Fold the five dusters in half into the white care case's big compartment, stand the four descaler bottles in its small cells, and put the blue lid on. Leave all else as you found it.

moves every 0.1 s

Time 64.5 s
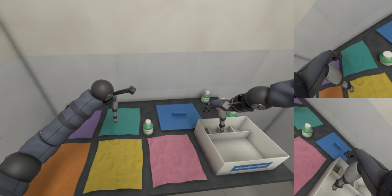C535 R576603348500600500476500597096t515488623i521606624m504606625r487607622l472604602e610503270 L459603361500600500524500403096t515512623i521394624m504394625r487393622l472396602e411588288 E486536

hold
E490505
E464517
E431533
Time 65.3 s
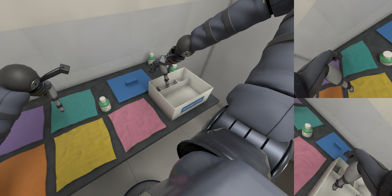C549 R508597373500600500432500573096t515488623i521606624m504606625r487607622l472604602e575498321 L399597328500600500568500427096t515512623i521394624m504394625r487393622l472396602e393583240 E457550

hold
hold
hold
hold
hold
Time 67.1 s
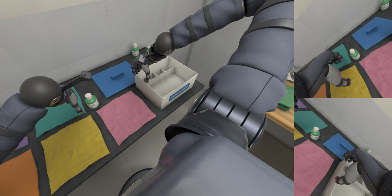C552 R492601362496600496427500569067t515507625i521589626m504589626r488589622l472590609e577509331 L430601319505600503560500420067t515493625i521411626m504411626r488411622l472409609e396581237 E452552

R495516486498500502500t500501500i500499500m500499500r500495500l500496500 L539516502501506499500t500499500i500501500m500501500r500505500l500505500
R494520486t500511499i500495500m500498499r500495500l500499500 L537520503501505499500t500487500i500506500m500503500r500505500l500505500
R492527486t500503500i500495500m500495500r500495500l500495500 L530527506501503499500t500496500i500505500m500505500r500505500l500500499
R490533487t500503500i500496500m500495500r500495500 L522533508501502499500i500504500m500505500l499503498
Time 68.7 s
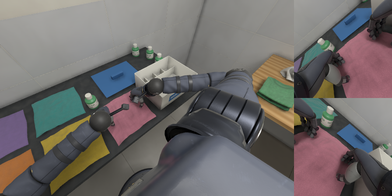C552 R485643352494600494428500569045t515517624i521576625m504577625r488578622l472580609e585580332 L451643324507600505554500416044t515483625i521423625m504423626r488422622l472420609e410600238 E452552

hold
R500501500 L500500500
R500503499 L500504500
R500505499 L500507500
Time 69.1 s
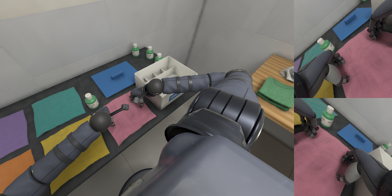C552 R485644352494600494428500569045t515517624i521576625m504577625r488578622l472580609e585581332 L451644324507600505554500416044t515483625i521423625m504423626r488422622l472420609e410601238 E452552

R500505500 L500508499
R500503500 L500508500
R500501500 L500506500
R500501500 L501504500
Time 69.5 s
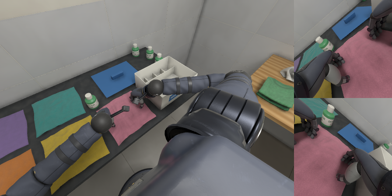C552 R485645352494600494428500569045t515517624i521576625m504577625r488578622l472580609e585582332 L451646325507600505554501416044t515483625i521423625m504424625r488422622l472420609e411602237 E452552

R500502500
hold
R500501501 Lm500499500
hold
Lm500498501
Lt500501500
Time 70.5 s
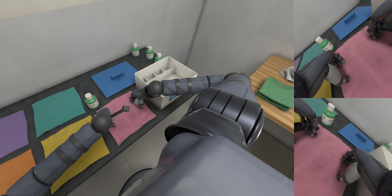C552 R484646352494600494428499569045t515516624i521576625m504576624r488578622l472580609e585583332 L451646325507600505554501416044t515483624i521423625m504423625r488422622l472420609e411602237 E452552

R500502500 Lm500498501
Rm500501501
Rr500496500l500496500 Lt500499500m500499501r500504500l500504500
R500503500t500511499i500495500m500499501r500494500l500494500 Lt501491499i500504500m500502500r500506500l500506500
Rt501520497i500490499m500496500 Lt501483497i500509499m500504499
Rt502526494i500487498m500494499 Lt502479495i500511498m500506499r500504500l500503500
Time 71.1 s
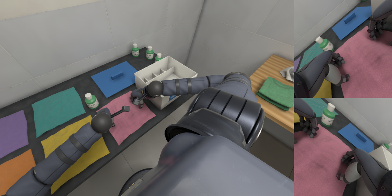C552 R484646352493600494428499569034t515525624i521572625m504576625r488573622l472575609e585583332 L451646325507600506554501416035t516475624i521427625m504424625r488427622l472425609e411602237 E452552

Rt502521494i500488498m500492499r500496500l500496500 Lt501481495i500511498m500508499r500504500l500504500
Rt499488503i500505501m500497501r500501500l500501500 L501503499t499511502i500496501m500504501r500499500l500499500
Rt498487505i500505502m500501501r500496500l500496500 Lt498512504i500495502m500499501r500503500l500503500
Rt498483504i500507501m500496501r499500500l501500500 Lt499514504m500505501r500499500l500499500
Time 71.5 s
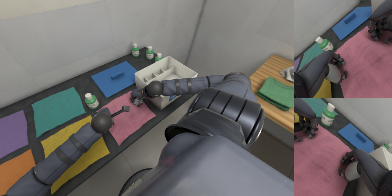C552 R484646352493600495428499569026t515530623i521569625m504573625r488571622l472573609e585583331 L451646325507600506554501416029t515472623i521430625m504425625r488429622l472427609e411602237 E452552

Rt500496501i500499501r500497500l500497500 Lm500500501r500503500l500503500
R501504499t500498500 Lt501491498i500506499m500503500r500502500l500503500
Rt500506499i500498500m500500499r500497500l500497500 Lt502477494i500513497m500507499r500503500
Rt501515497i500494498m500497499 Lt503470489i500516495m500509498
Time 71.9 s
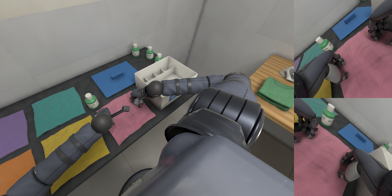C552 R484646352493600495428498569029t515526624i521568626m504573625r488568622l472570609e585583331 L451646325507600506554501416021t516466622i521435625m504425625r488432622l472431609e411602237 E452552

Rt502522494i500490497m500495499r500498500 Lt502476490i499514496m500511498r500502500l500502500
Rt503528489i499486495m500491498l500499500 Li499509498m500511498r500503500l500503500
R500500500500500500500t503522490i499488496m500490498r500499500l500498500 L500500500500500500500t501493497r500504500l500504500
Ri500492497m500490498r500498500 Lt501492497i500509497m500507498r500504500l500504500
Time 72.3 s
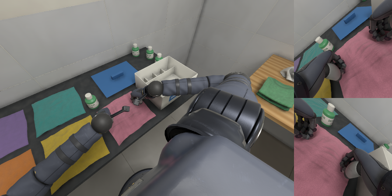C552 R484647352493600495428499569000t517550617i520558623m504567623r487566622l472568609e585583331 L451646325507600506553501416000t516450617i520442623m504434624r488436622l472433609e411602237 E452552

Rt502510495i500491497m500494499r500497500l500497500 Lt502491497i500510497m500506499r500504500l500504500
Rt502510496i500489497m500496500r500496500l500497500 Lt502490496i500511496m500504500r500504500l500503500
Rt502511495l500497500 Lt502489495m500504500r500504500l500503500
Rt498477507i500507502m500504503r500503500l500503500 Lt499523507i500492502m500495503r500495500l500495500
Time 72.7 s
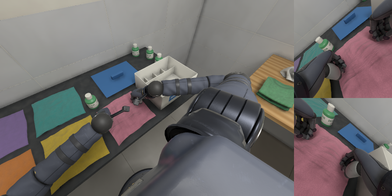C552 R484646352493600495428499569000t516552617i521559624m504561623r487562622l472564609e585583331 L451646325507600506554501416000t516449618i521442624m504441623r488439622l472438609e411602237 E452552

Lr500493500
Lr500492499
Ri500503501 Lm500495501r500497500
Rt500497501m500503501 Li500499500m500496501r500501500
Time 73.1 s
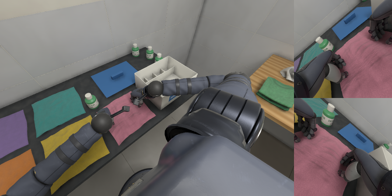C552 R484646352493600495428499569020t515529624i521565625m504564625r487566622l472568609e585583331 L451646325507600506554501416019t515470624i521435626m504436625r488432621l472432609e411602237 E452552

Lt500503500
R500498500m499503501 L500498500t500503500m500497501
R500494500 L500494500t500503500
R500493500499502501500t501492500i500508500m500509500r500508500l500508500 L500493500501498499500t500509500i500492500m500490501r500492500l501492500
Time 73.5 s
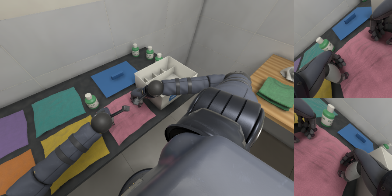C552 R484645352493600495428499569023t515528624i521566625m504567626r487566622l472568609e585582332 L451645325507600506554501416024t515473624i521435626m504433626r488434622l472432609e411601237 E452552

R502496499498505501500t500483500i500516500m500515500r500511500l500516500 L500495498501495498500t500516500i500484500m500485500r500489500l500485500
R503499498497507502500t500476500i500523500m500521500r500518501l499522499 L500498497501493497500t500522500i500477500m500481500r500482501l499478499
R502499498496508503500t500473500i500526500m500524500r500522501l500523496 L500499497502492496500t500526500i500475500m500478500r500478501l499477496
R501499499497507502500t500479500i500519500m500521500r500519500l500518494 L500500497502493497500t500521500i500481500m500479500r500481500l500481494
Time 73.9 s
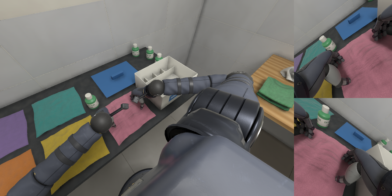C552 R485644351490599491434500576068t515505625i521589626m504588626r487585623l471592608e586582331 L451644324510599509561500421068t515494625i521411626m504412626r488415623l471409609e411603236 E452552

Rt500486499m500514499r500517499 Li500489500m500485499r500483499
Ri500506499r500511499 Lt500506499i500494499r500489499
hold
Lt500501500
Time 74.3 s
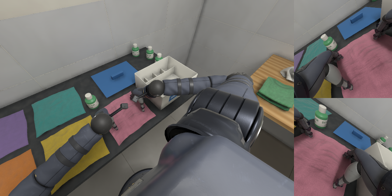C552 R485644351489599491437500578095t515492624i521602625m504602625r487602622l472602604e586583330 L451644324511599510564500423095t515508624i521399625m504398625r488398622l472399604e412604236 E452552

hold
hold
R501502499500500501500 L500502500
R501506499501500502500 L501507500501501500500
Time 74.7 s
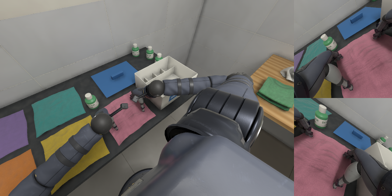C552 R485644351488599491437500577096t515491624i521602625m504602625r487603622l472602604e586583330 L451644324511599510564500423096t515508624i521398625m504397625r488398622l472399604e412604236 E452552

R501508499502500501500 L502510500
R500506499 L501510500
L501508500
R500502500 L500507500499500500500
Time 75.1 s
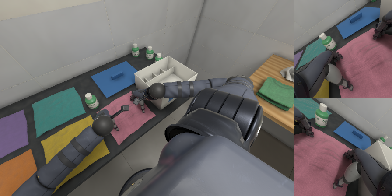C552 R485646351487599493437498577096t515491624i521602625m504602625r487603622l472602604e586585329 L452647324511599512563502422095t515509624i521398625m504398624r488397622l472399604e412605235 E452552

R500503501 L500505500m501500501
R500503501t501500500 L500504499
R500504500t500504501i500497501m500498501r500493500l501495503 Lt500498500i500502500m500502501r500502500l500501500
Rt500509502i500495501m500497501 Ll500503501
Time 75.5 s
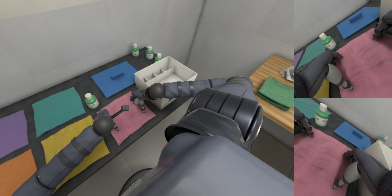C552 R485646351487599493437497577096t515491624i521601625m504602625r487599622l472599605e586585329 L452646324510599511563502422095t515508624i521399625m504398625r488398622l472400605e412605235 E452552

R500503500t500511503i500494502 L500504500t500494502i500504501m500503501r500507500l500505502
R500503501499500500500i500496501l500498501 Lt500489502i500506501m500506500r500507500l500503501
Rt501516503i500494501m500494501 Lt500483503i500508502m500507501
Rt501526502i500489501m501491500 L500503500t500477503i500510502m500509501
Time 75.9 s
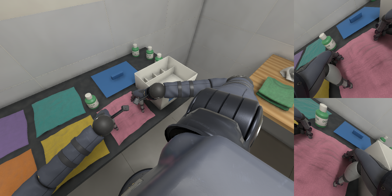C552 R485646351487599492437498577086t515496625i521593627m504601625r487596622l472596606e586585329 L452646324510599511563502422085t515503625i521407627m504399625r488405622l473408608e412605235 E452552

R500504500t501535501i499486501m501489501 Li500507501
Lt501485501i500504500l499497499
R499504502t501530498i500492500m500492500r500497500l500499501 Lt501477500i500506500m500507500r500501500
R498504504t501521497i500497499l500498501 Lt501476499i500507500m500507500l499498499
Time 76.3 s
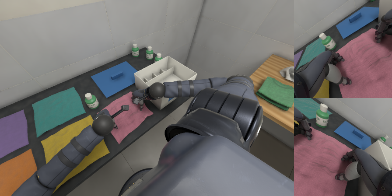C551 R485646351487599491437499577054t516517627i520580628m504590626r487595622l472595607e586584330 L452646324511599510563501422067t515493627i521415627m504406626r488406622l472406607e412605236 E452552

R499504504t501521496i500496499m500495500r500496500l500497501 Lt502472497i500510499m500509499r500502500
R499503504t501520493i500490497m500489499r500494500l500495502 L497504502t502474496m500507500r500503500l500501501
Rt500510495i500493497m499491499l500496501 Lt502475495i500507499m500507500r500505500l500501501
Rt499490501i500504499m499498500r500499500l500499500 Lt501473490i500519495m500521498r500511500l500508501
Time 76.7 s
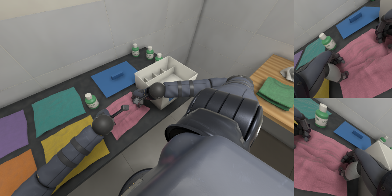C552 R485646351487599492437498577025t517537621i520571625m504583625r487589622l473589609e587584329 L452646324511599510563501422031t517466623i521425626m504415625r488410622l472408608e412605235 E452552

Rt498470503i501517500m499507500r500503500l500503499 Lt500492496i500514497m500518499r500518500l500517501
Rt499467503i501519501m500510501r500504500 Lt499503500i500507498r500521500l500520500
Rt499475501m500511501r500504500 Lt499511504i500498501m500508500r500517500l500516498
Rt499481499m500508500 L501503499t499509503r500511499l500509499
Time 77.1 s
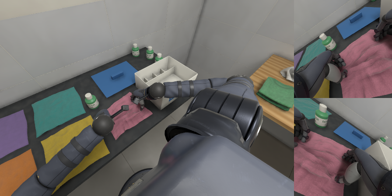C552 R485646351487599492437498577070t515506625i521591626m504591625r487593622l472593608e587585329 L451646324510599511563502422017t516466622i521435624m504432624r488428623l473432609e412605235 E452552

Rt499486498r500501500 L501504499t499507502i500498501r500503499
Rt500489498m499505500l500501500 Lr500503499l500503500
R500502500t500503501m500500501r500494500l500496501 Lt499506501i500497501m500499501r500499500l499499500
R500503500t501519501i500494500m500495500 Lt499514502i500489502m500491502r500492501l500492501
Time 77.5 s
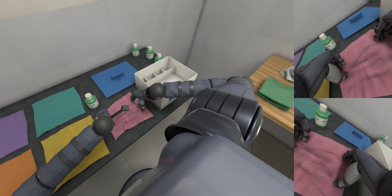C552 R485646351487599493437497577079t515497624i521592626m504592625r487591622l473590609e587585329 L451646324510599511563502422023t516470623i521433625m504431624r488429622l472434609e412605235 E452552

Rt501531500i499488500m500492500l500497501 Lt499524502i500480501m500482501r500486501l499477500
Rt502537497i499485500m500490499 L501504499t500525501i500479500r500486501l500476499
Rt501529497i499489500m500490500r500496500l500499499 Lt500525500m500480500r500484499
Rt501518497i500492499m500490500r500490500l500493499 Lt500524499m500485499
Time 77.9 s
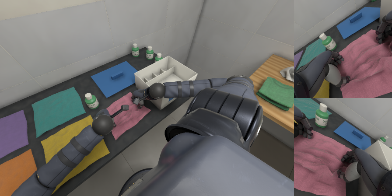C552 R485646351487599492437498577034t516530623i520576626m504583624r487585622l473585610e587585329 L451646324511599511563502422059t516486624i521411626m504413625r488412622l472409609e413605235 E452552

Rt500504499i500492499m500487500r500485500l499487499 Lt499523498m500487499l500498499
Rt499498501i501495499r500485500l499488499 Lt499521498m500496500r500499500
Rt499495502i500498500l499493499 L501503498t499514498m500499501l500499500
Rm500493500r500493499l500495500 Lt499499500i500501500m500502501r500505500l501503501
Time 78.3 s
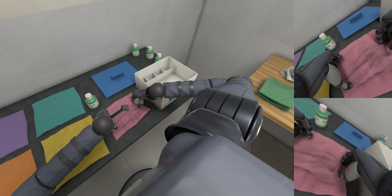C552 R485646352486599493437497577028t516530623i521570625m505574625r487573622l472573609e587585328 L451646324511599511563501422081t516504623i521410626m504405625r488408622l472408608e412605235 E452552

Rt500496501r500494499l500496500 Lt500483501i500505500m500505500
Ri500499500r500494499l500496500 Lt501469500i500511500m500508500
R501504498t500498500m499496500 Lt502463498i500515500m500511500l500501500
Rt500498500i501500500r500498500 L499504500t501472497i500511499m500509500r500503500l500503500
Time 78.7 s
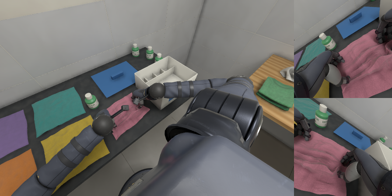C552 R485646352486599493437496577031t516526624i521570625m504574625r487566621l472568609e586585329 L452646324511599510563501422046t516478624i521423626m504411625r488413621l473412609e412605235 E452552

Rt500497500i500502500m500497500r500501501l500501500 Lt500486498i500504499l500502500
Rt500490501i500508501m500504501r500510501l501507501 Lt499507501i500495500m499502500r500501500l500499500
R502504499t500483501i500515501m500512501r500516501l499519501 L501503499t499521503i500488501m499499501r500497500l500496500
Rt500482500i500515500m500515500r500521500l499521499 Lt499523502i500488501r500496500l500499500
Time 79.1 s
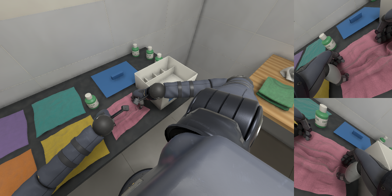C552 R485646351486599493437497577046t516518625i521581626m504577625r487577622l471581611e587585329 L452646324510599511563502422049t516479624i521417626m504413625r488413621l473410609e412605235 E452552

Rt499482500m500516500r500518499l500514498 Lt499520501i500492500m500499501l500499500
R501503500t499484499m500514499r500513498l501505498 Lt499519500l500499500
R501503499t499485499m500510500r500504499l501503499 Lt499517499m500498501
Rt499486499m500507500r500499500 Lt499516499
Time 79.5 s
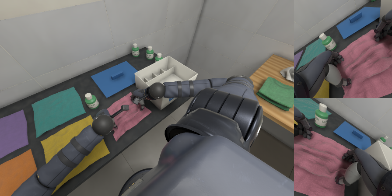C552 R485646351487599492437498577070t516505624i521588625m504592625r487592621l473588609e587585329 L452646324511599511563502422069t515496624i521412625m504413625r488411621l473411609e413605235 E452552

Rt499489499m500503500r500497501 Lt499512498m499497501
Rt499497500r500496501l500499500 L500504499t500503499m500499500r500503500l500501500
Rt500512501i500496500m500497501r500494500l500496500 Lt500489501i500504500m500503500r500506500l500505500
R500503500t501524500i500491500m500494501 Lt501478501i500508500m500505500l500504500
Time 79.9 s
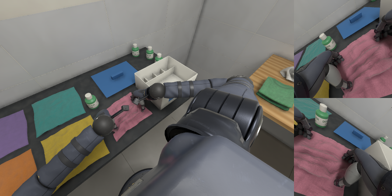C552 R485646351487599493437497577073t515501624i521586625m504593625r487587622l473587609e587585329 L452646324510599511563502422070t515499624i521414625m504412625r488415621l474416611e412605235 E452552

Rt502535497i500486499m500491500 L500505500t501471500i500512500m500507500l499501499
Rm500490500 Lt501478499i500508500m500508500r500503500l499499498
Rt501520497i500490499m500488499r500493500l500494500 L499505500i500506499m500509499r500505500l499501498
Rt500504500i500493500m500487500r500489500l500489500 Lt500490498i500504499m500510499r500509500l499506498
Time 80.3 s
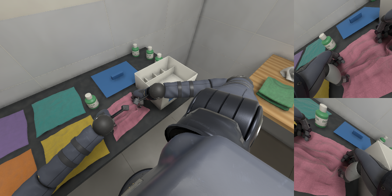C552 R485646351486599493437497577031t517533621i521572624m504586625r487581621l473583609e587585328 L452646324511599511563502422044t516480624i521424625m504416625r488420621l473419610e413605235 E452552

Rt499497501i500496500r500489500l500489500 L499504499t499497499m500511500r500510500l499508499
R501504498t499494502m500490500r500491500l500492500 Lt499499500
Rt499494501i500502500m500493500r500496500l500497500 Lt499502500i500500501m499506500r500504500l500502500
Rt499489502i500507501m500497500r500504500l500504501 Lt500507501i500495501m499501500r500496500l500496501
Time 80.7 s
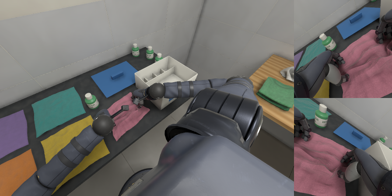C552 R485646352486599493437496577033t516528623i521569625m504582625r488571621l472573609e587585328 L451646324510599511563503422040t515478624i521426625m505420625r488428622l472426609e412605235 E452552

R502504498t499484501i500513501m500501500r500512500l500509501 Lt500511501i500491501m499497500r500489500l501492500
Rt499483501i500513501m500502500r500513500l500512500 Lt500511501i500491500m500496500r500488500l500489500
Rt499483501m500502500 Lt500512501m500495501
Rt499484500m500502500l500505499 Lt499513500
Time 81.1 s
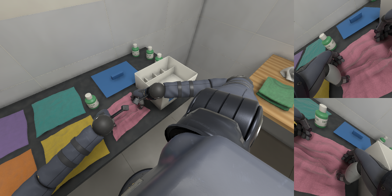C552 R485646352486599493437497577050t515519624i521583626m504583625r487584622l472585610e587585328 L452646324510599511563502422050t516483624i521417626m504418625r488417622l472415609e413605235 E452552

Rt500483500 Lt499513500m499496501
Rt499483500m499502501 Lt499513500m499495501
Rt499485500
R501503499t499487500 L500504499t499507499m499495501
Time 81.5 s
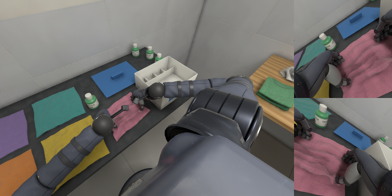C552 R485646352487599492437497577062t515507624i521584626m504584625r487585621l472587609e586585329 L452646324511599511563502422061t515492625i521416625m504417625r488416622l472414609e412605235 E452552

Rt500503500m500499500r500495500l500495500 Lt500497500i500502500m500500501r500506500l500506500
R501504500t501520499i500494500m500496500 Lt501484499i500507500m500504500
Rt502535496i500487499m500492499 Lt502470497i500513499m500507499
Rt503540491i500482497m500489498 Lt502465494i500516498m500510499r500503500l500502500
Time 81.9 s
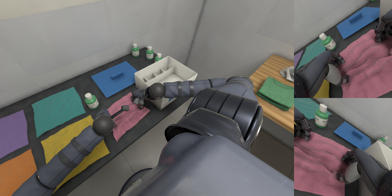C552 R485646352486599493437497577039t516526623i521575625m504584625r487580622l472582609e587585329 L452646324510599511563502422039t516475623i521425625m504418625r488421622l472420609e413605235 E452552

Rt502527493i500486497m500486498r500494500l500495500 Lt501477495i500512498m500512499r500506500l500506500
Rt500508498i500493499m500487499r500491500l500491500 Lt500495499m500513499r500509500l500509500
Rt499493504i500499501r500489500l500489500 Lt499506502i500502500r500510500l500510500
Rt498490505m500496501r500498500l500491500 Lt499509503i500499501m500509500r500509500l500508500
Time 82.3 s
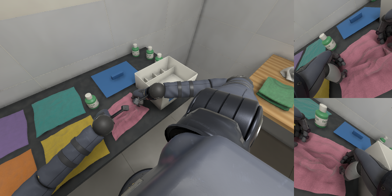C552 R485646352486599493437497577014t517539620i521566624m504570624r488575622l472572609e587585328 L451646324510599511563502422018t516465621i521434624m504428624r488428622l472429609e413605235 E452552

Rt499491504i500501501r500498500l500494500 Lt499508502r500503500
Rt499494502m500498501r500498500l501495500 Lt499506502i500499501l501504500
Rr500499500
Rt500497501 Lt500504501
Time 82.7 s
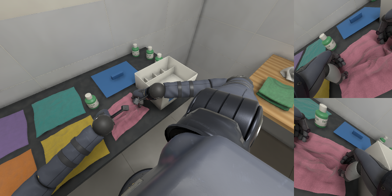C552 R485646352486599493437497577021t516532623i521567625m504569625r488575622l473566609e587585328 L451646324510599511563502422022t516470623i521433625m504431625r488428622l473434609e412605235 E452552

R501503498t500497501i500501501l500499500 Lr500502499l500501500
Rt500497501 Ll500501500
Ri500501500 Lt500505501r500501500
Rl500499500 Li500499500
hold
Rt500498500
Rt500501500i500498500m500497500 Lt500501500i500502500m500503500r500501500
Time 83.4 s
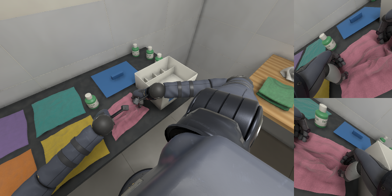C552 R485646352487599493437497577024t515530624i521568625m504570625r488575622l473565609e587585328 L451646324510599511563502422024t516470623i521432625m504431625r488430622l473435609e413605235 E452552

Rt500504499i500497500m500496500r500499500 Lt500494499i500505499m500504500r500502500
Rt500506499i500496500 Lt501488497i500509498m500506499r500503499
Rt500504499 Lt501487497
Rt501509497i500494498m500494499r500498500l500499500 Lt502483494i500510498m500509498r500503499l500501500
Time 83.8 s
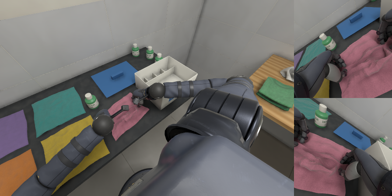C552 R485646352486599493437497577017t516535623i521565625m504569625r488574622l473565609e587585328 L451646324510599511563502422007t517459620i521441623m504433624r488433621l473435609e413605235 E452552

Rt502519493i500489496m500490498r500496499 Lt502481491i499511496m500512497r500503499l500502500
Rt503525489i499485495m500489497r500495499 Lt502483492i499510496m500512497l500503500
Rm500490497l500499500 Li499510496m500509498r500502500l500503500
Rt502517491i499488496m500491497r500497500l500498500 L501503499t502488495i500511496m500506499l500504500
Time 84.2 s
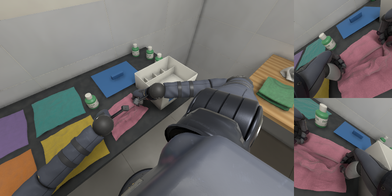C552 R485646351487599493437497577001t516546619i520561624m504562624r488570621l472564609e587585328 L452647324510599511563502422000t516450617i520443623m504444622r488434620l473438609e413605235 E452552

R501504499t502517491i500486495r500497500l500497500 Li500513496m500504500l500504500
L501504499t502490496l500504500
R501503500t502517492i500485495m501494499r500497500l500498500 Lt501493497i499511497r500501500l500503500
Ri500484495r500497500 Lt502487494i499515495m500504499r500502500l500503500
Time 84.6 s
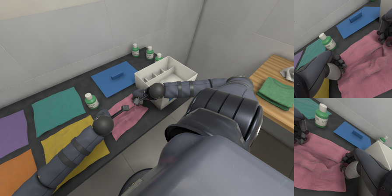C552 R485646352486599493437497577000t517547619i521561624m504559623r488567621l472561609e587585328 L451647324510599511563502422000t516450618i521443624m504446623r488434620l473443610e413605235 E452552

Rt502517491m501494498l500499500 L501503499t503485492i499516494m500505499
Rt502518490i499483494m500493497r500497500l500498500 Lt503484492l500502500
Rt501519490 L501504499t503484491i499516493m500506498r500502500l500502500
Ri499483494r500497500 Lt503484491i499517493
R501503499m500493497r500497499l500499500 Lt503484491i498517493r500502500l500502500
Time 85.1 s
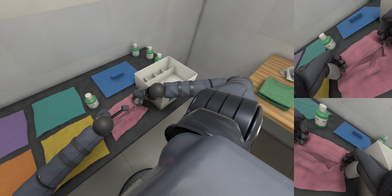C552 R485646352486599493437497577000t517547619i521561625m504558624r488562621l472558609e587585329 L451647324510599511563502422000t516448618i524446624m504449623r488435621l472446610e413605235 E452552

Ri500482493 Lt503484491m501505498
Rt502519490r500498500l500499500
Rr500499500 Lt504484491i499517492
R500502499r500499500 L501502499l500501500
